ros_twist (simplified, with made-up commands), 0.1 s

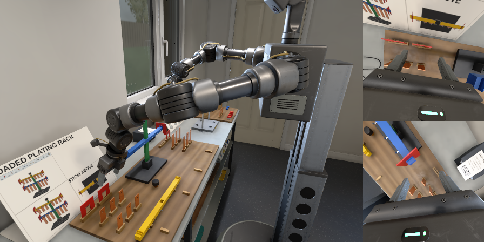R 628 -79 227, 17 31 -94, 87 -49 0, 76. L 683 418 139, 36 -4 -93, -13 -99 -1, 78. Base. Camera 195 1021 654, 28 -89 -36, -95 -30 1

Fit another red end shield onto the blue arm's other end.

right_twist: {linear: {x: -0.006, y: -0.067, z: -0.008}, angular: {x: -0.04, y: 0.04, z: -0.72}}
right_gripper: {position: 0.076}
left_twist: {linear: {x: 0.026, y: 0.009, z: -0.047}, angular: {x: -0.03, y: 0.00, z: 0.11}}
left_gripper: {position: 0.078}
cmd_vel: {linear: {x: 0.000, y: 0.000}, angular: {z: 0.00}}
